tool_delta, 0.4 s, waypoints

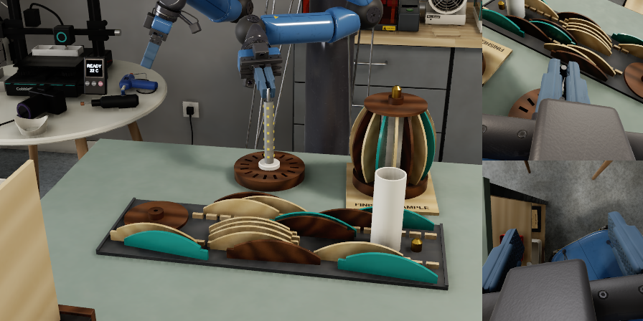R -266 564 1833, -42 91 0, -1 0 100, 94. L 47 525 1444, 16 35 -92, -99 0 -17, 8. Base. Camera 1593, -1 43 90, 100 2 0

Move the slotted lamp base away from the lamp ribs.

R500500500 L514630458452500518492 B500500500
